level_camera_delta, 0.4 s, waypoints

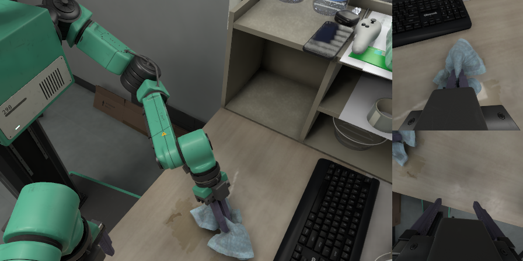R -175 555 156, 0 100 0, -37 0 -93, 80. L 78 713 316, 34 84 -43, -71 -7 -70, 6. Camera 739, 0 75 66, 100 0 0

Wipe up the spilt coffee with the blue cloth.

R499501500500500500500 L464502550505498505499
